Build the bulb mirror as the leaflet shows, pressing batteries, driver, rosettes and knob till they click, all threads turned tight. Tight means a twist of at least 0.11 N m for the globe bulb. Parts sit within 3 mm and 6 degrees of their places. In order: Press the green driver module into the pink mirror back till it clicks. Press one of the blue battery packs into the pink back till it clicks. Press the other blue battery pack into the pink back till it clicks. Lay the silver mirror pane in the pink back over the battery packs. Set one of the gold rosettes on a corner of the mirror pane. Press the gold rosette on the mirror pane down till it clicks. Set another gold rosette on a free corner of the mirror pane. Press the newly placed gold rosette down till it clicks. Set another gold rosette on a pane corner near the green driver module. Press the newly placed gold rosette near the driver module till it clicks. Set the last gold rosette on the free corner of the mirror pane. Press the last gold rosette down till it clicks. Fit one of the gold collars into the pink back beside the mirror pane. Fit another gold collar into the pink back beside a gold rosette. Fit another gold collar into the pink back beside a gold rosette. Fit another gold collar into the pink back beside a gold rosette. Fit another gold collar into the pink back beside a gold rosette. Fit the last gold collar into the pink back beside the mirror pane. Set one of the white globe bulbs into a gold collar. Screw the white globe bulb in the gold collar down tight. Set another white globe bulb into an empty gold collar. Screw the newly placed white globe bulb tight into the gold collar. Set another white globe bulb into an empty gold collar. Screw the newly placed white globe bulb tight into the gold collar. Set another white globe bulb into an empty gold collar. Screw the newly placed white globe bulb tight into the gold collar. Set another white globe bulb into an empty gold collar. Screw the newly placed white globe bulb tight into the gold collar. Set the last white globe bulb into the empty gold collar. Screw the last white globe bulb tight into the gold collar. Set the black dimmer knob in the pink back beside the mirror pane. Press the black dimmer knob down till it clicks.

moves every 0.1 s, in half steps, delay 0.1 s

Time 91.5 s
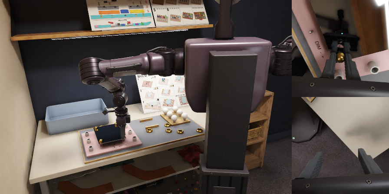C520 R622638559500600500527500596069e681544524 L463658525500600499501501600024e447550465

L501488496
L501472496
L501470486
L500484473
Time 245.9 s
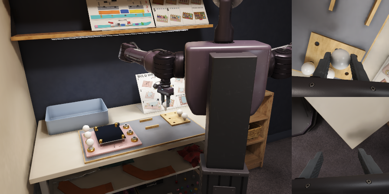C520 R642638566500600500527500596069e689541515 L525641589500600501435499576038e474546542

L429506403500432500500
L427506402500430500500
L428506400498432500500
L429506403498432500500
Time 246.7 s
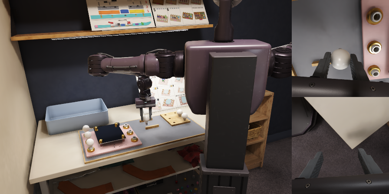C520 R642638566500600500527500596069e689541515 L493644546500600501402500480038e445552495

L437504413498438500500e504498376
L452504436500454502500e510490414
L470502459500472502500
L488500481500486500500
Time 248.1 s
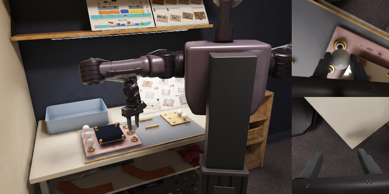C520 R642638566500600500527500596069e689541515 L478646526500600500424500435038e447551464

L502514498
L502526498
L500526498
L498520498
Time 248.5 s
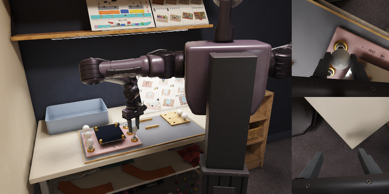C520 R642638566500600500527500596069e689541515 L479649526500600500424500435038e446551466

L500516498
L502512498500508500500
L502506498500550500500
L502502498500594500500e498498508
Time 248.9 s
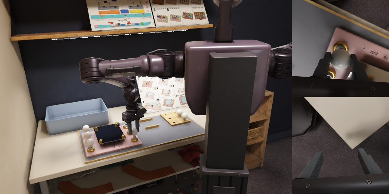C520 R642638566500600500527500596069e689541515 L478653526500600500419500441038e446550468

L502502498500614500500
L500502498500618500500
L500502498500618500500e498494510
L500502498500618500500
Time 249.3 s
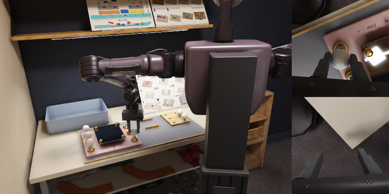C520 R642638566500600500527500596069e689541516 L478653526500600500402500521038e446549469

L500502498500618500500e498498508
L500502498500618500500
L500502498500618500500
L500502498500620500500e498496508
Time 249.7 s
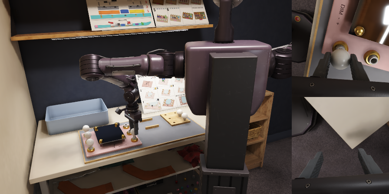C520 R642638566500600500527500596069e689541515 L479653526500600500456500590038e446548470

L500502498500620500500
L500502498500618500500
L500502500500618500500e498498508
L500502500500618500500
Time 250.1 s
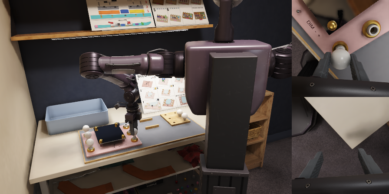C520 R642638566500600500527500596069e689541516 L479653526500600500542500591038e446546471

L500502500502618500500
L500502500502618500500e499500504
L500502500500618500500
L500502500500618500500
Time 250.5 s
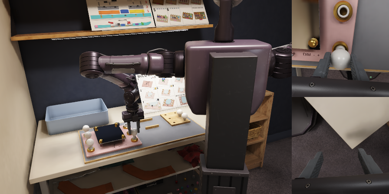C520 R642638566500600500527500596069e689541516 L478653526500600500597500523038e446545471

L500502500500618500500
L502502500500618500500e499498506
L502502500502618500500
L502502500500620500500
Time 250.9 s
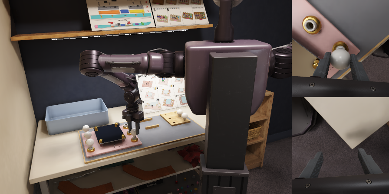C520 R642639566500600500527500596069e689541516 L478653526500600500579500439038e445544472

L502502500500618500500e499500506
L502500500500610498500
L502500500500570498500
hold
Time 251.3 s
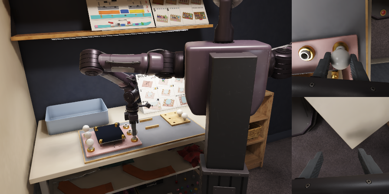C520 R642638566500600500527500596069e689541515 L478653526500600500509500400038e446543473

hold
hold
L502500498502500500509
hold
L502500498500500500500
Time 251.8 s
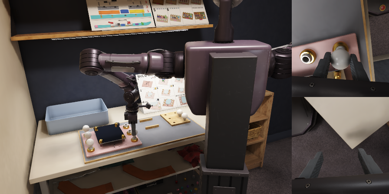C520 R642638566500600500527500596069e689541515 L478653526500600500504500400038e446543473

hold
L500498498
hold
L500498498500474500500
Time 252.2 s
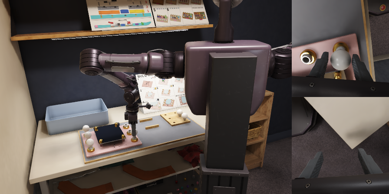C520 R642638566500600500527500596069e689541515 L478653526500600500504500400047e446543473

L500498498500426500500
L502498498500394500500
L502498498500384500500e499512496
L500498498502382500500
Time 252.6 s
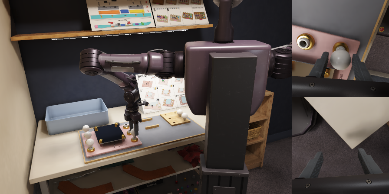C520 R642638566500600500527500596069e689541515 L479653526500600500559500420047e446543473

L500498498502384500500
L501500496500384500500
L500500498500382500500e499510504
L500498498500382500500
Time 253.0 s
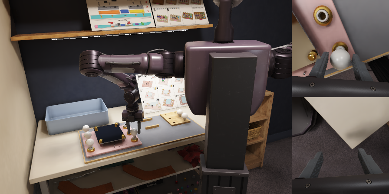C520 R642638566500600500527500596069e689541515 L478653526500600500600500496047e446544472

L500498498500384500500
L500498498500384500500e500510502
L500498498500382500500
L502498498500384500500
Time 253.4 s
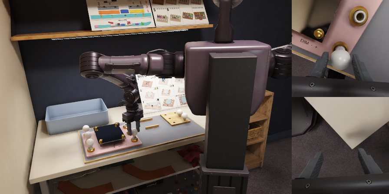C520 R642638566500600500527500596069e689541515 L478653526500600500565500576047e446546471

L502500498500384500500e498512500
L500500498500382500500
L500498498500382500500
L501498496500384500500e500506502
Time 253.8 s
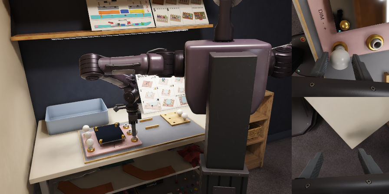C520 R642638566500600500527500596069e689541516 L478653526500600500481500598047e446547470

L502498498500384500500
L502498500500384500500e500512500
L502498498500384500500
L500500498500382500500
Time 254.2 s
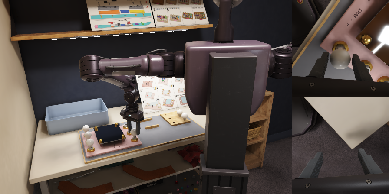C520 R642638566500600500527500596069e689541515 L479653526500600500412500547047e446549469

L501500496500382500500e500510498
L500498498500410500497
L500498498500458500496
hold
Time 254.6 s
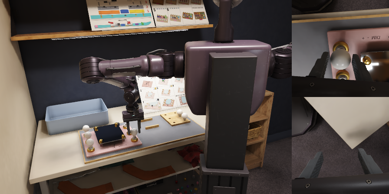C520 R642638566500600500527500596069e689541515 L478653526500600500403500476047e446550468

hold
L500498500500500500497
hold
L502498498502500500497
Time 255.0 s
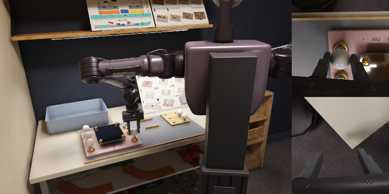C520 R642638566500600500527500596069e689541515 L478653526500600500403500474040e446550468

hold
hold
hold
L502498498500528500500
L502500498500576500500
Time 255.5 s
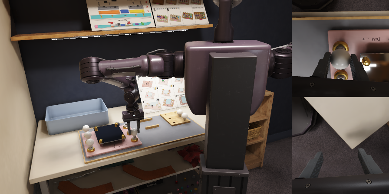C520 R642638566500600500527500596069e689541515 L478653526500600500403500474038e446550468

L501500496500606500500e496496507
L501500496500614500500
L500500498500618500500
L500500498500618500500e498496510
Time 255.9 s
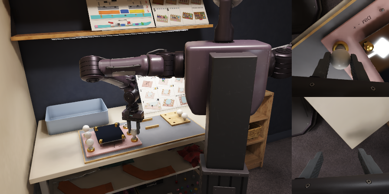C520 R642638566500600500527500596069e689541515 L479653526500600500410500543038e446549469

L500500498500616502500
L500500498500616502500e498500508
L500500498500618500500
L500500498500616500500
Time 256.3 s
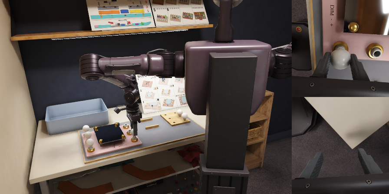C520 R642638566500600500527500596069e689541515 L479654526500600500477500597038e446548470

L500500498500616500500
L500500500500618500500e499498506
L500500500500618500500
L500500500502616500500
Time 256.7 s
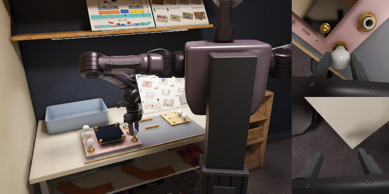C520 R642638566500600500527500596069e689541516 L479654525500600500562500578038e446546471

L500500500502618500500e499500504
L500500500500618500500
L500500500500616500500
L502500500502616500500
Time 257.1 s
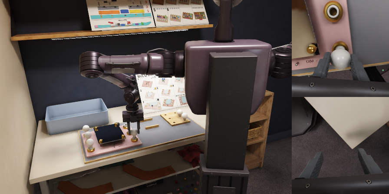C520 R642638566500600500527500596069e689541516 L478654525500600500600500500038e445545472

L502500500502618500500e500498508
L502500500500618500500
L502500500500618500500
L502500500500616500500e499500506
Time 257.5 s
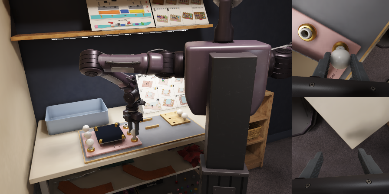C520 R642638566500600500527500596069e689541515 L478654525500600500563500422038e445543473

L502500500500590500508
L502498498500544500500
hold
hold
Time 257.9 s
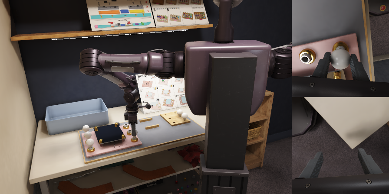C520 R642638566500600500527500596069e689541515 L478654526500600500504500400038e445543474

hold
hold
L500500498500472500500
L500500498500426500500
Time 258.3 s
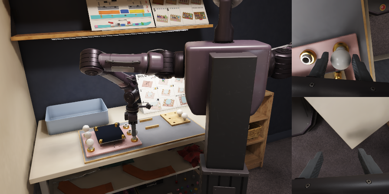C520 R642638566500600500527500596069e689541515 L478654526500600500504500400046e445543474

L501498496500394500500
L501498496502384500500e500508498
L502498498502382500500
L502498498500382500500e498508498
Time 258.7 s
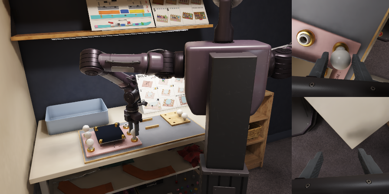C520 R642638566500600500527500596069e689541515 L478654526500600500568500427046e446543473

L500500498500384500500
L500500500500384500500e499510496
L500500498500384500500
L500498498500382500500
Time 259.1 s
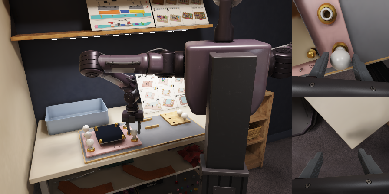C520 R642638566500600500527500596069e689541516 L478654526500600500600500507046e445545472

L503498497500382500500
L502498498500382500500e500508500
L500498498500384500500
L500498498500384500500e500508500
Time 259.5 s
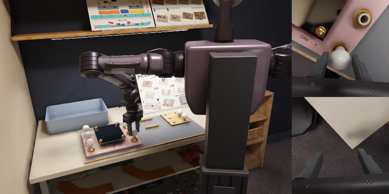C520 R642638566500600500527500596069e689541515 L479654526500600500556500583046e446546471

L500498498500382500500
L500498498500382500500e498512498
L500498498500384500500
L500500498500384500500
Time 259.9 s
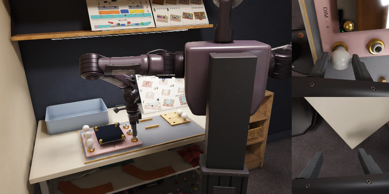C520 R642638566500600500527500596069e689541515 L478654526500600500470500595046e446548470

L503500497500382500500e500508502
L502498498500384500500
L500498498500384500500e498510502
L500498498500382500500
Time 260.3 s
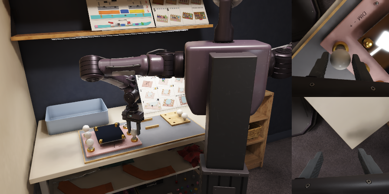C520 R642638566500600500527500596069e689541515 L478654526500600500407500537046e446549469

L500498498500410500500
L500498498500458500500
hold
hold
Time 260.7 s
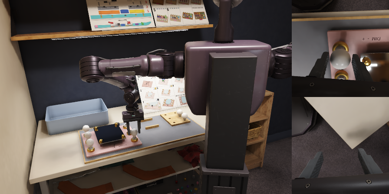C520 R642638566500600500527500596069e689541515 L478654526500600500403500475046e446549469

L502500498500500500497
hold
hold
L501498496500500500497
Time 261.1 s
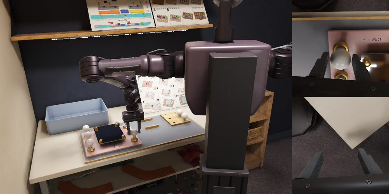C520 R642638566500600500527500596069e689541515 L478654526500600500403500474043e446549469

hold
L500498498500500500497
hold
L500498498500502500497
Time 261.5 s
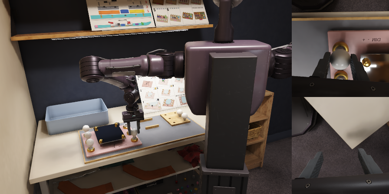C520 R642638566500600500527500596069e689541515 L478654526500600500403500474038e446549469

hold
hold
L502498498502508500500e498506498
L502498498502548500500e498504500
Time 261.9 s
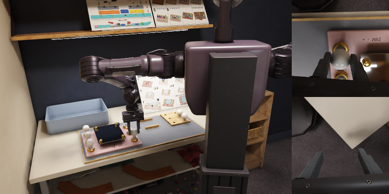C520 R642638566500600500527500596069e689541515 L478654526500600500403500475038e446549469

L500498498500594500500
L500498498500614500500
L500498498500616502500e498498508
L500498498500616502500
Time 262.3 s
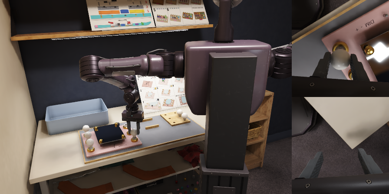C520 R642638566500600500527500596069e689541515 L478654526500600500406500533038e446548469

L500498498500618500500
L500498498500618500500e498496508
L500498498500616500500
L500498498500616500500
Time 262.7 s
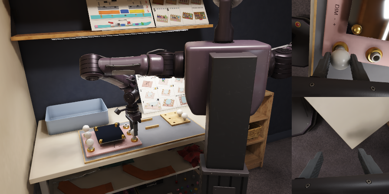C520 R642638566500600500527500596069e689541515 L478654526500600500467500594038e446548470

L500498498502618500500e499498506
L500498498502618500500
L500498500500618500500
L500498498500618500500e499498512
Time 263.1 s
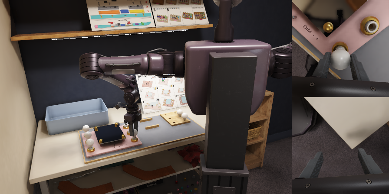C520 R642638566500600500527500596069e689541516 L478654526500600500553500585038e446546471

L500498498502616500500
L500498498502616500500
L502500498500616500500e498498508
L502500500500618500500
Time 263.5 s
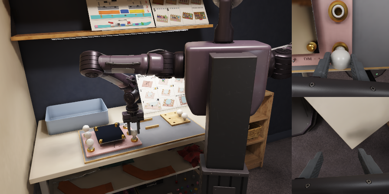C520 R642638566500600500527500596069e689541515 L478654526500600500599500512038e446544472

L502498498500618500500
L502498498502616500500e500498502
L502500498500616500500
L502498498500616500500
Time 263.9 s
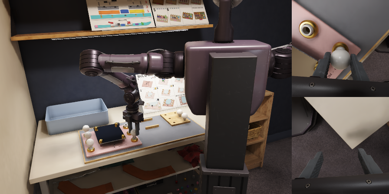C520 R642638566500600500527500596069e689541516 L478654526500600500571500430038e445544473

L502498498500610500508
L502498498500568500500e500502502
L502498498500522500500
hold
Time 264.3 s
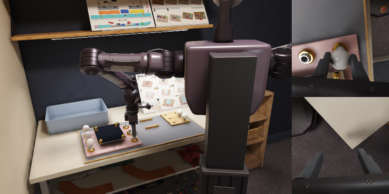C520 R642638566500600500527500596069e689541516 L478654526500600500506500400039e445543474

L500500498500492500500
L498500498500450500500
L499498496500406500500
L501498496500386500500e499506496
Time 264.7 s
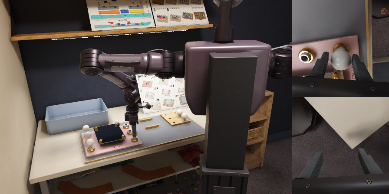C520 R642638566500600500527500596069e689541515 L479654526500600500520500402046e445543474

L502498498500382500500
L500498500502382500500
L500500498502384500500e500508498
L501500496500384500500
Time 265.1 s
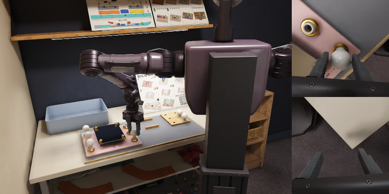C520 R642638566500600500527500596069e689541515 L478654526500600500589500454046e445544473

L503498497500384500500
L502498498500384500500e498512498
L500498500500382500500
L500498500500382500500
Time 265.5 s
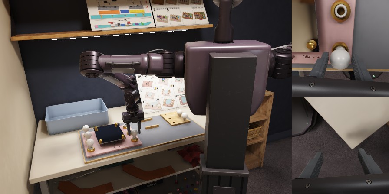C520 R642638566500600500527500596069e689541515 L479654526500600500592500540046e445546472

L501500496500384500500
L502498498500384500500e500506498
L502498498500382500500
L500498498500382500500e500508500
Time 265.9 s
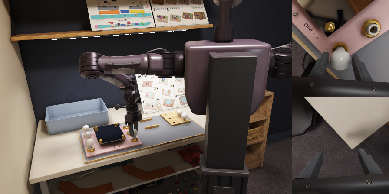C520 R642638566500600500527500596069e689541516 L478655526500600500526500596046e445546471

L500498498500384500500
L500498498500384500500e498512498
L502498498500382500500
L500500498500382500500
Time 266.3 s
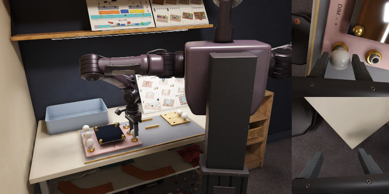C520 R642638566500600500527500596069e689541515 L478654526500600500441500581046e446548470

L501500496500384500500e498508502
L500498498500384500500
L500498498500390500497e500510498
L502498498500432500500
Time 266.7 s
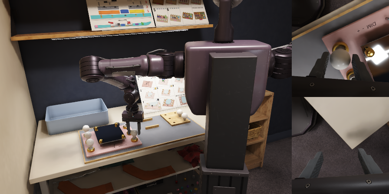C520 R642639566500600500527500596069e689541515 L478654526500600500400500504046e446549469

L502498498500478500496
hold
L500498498500500500497
hold
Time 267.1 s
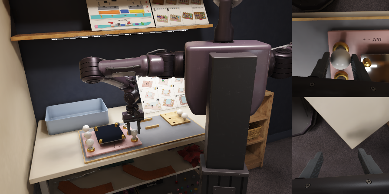C520 R642638566500600500527500596069e689541515 L479654526500600500403500474042e446550469

L500500498502500500497
hold
L500500498500508500500
L500500498500550500500
